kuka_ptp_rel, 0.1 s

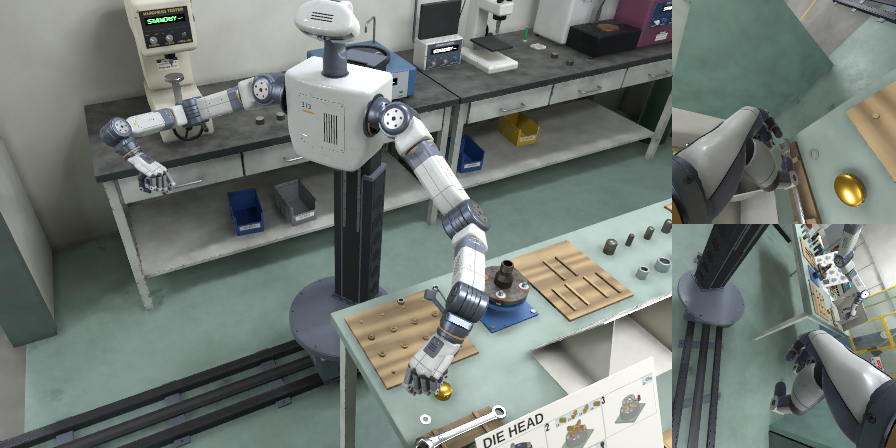R joints 17 65 -5 92 -74 99 76, 439 -421 968, 24 9 -97, -36 93 0, 22, tips 16 21 107, 17 72 108, 7 44 74, -10 40 66, -22 39 60. L joints 35 53 -11 61 68 -64 -53, 611 579 903, 10 20 -97, -88 47 0, 20, tips 17 -22 106, 17 -71 108, 6 -44 74, -10 -40 66, -22 -39 60. Torso joints 725. Base. Camera 1307 775 1906, -67 -41 -61, -52 85 -1

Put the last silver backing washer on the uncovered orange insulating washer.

R: PTP_REL {A1 -0.10, A2 0.04, A3 0.07, A4 0.05, A5 0.03, A6 -0.03, A7 0.00}
R: GRIP(22.0)
L: PTP_REL {A1 -0.12, A2 -0.69, A3 0.03, A4 -1.53, A5 0.81, A6 0.64, A7 -3.27}
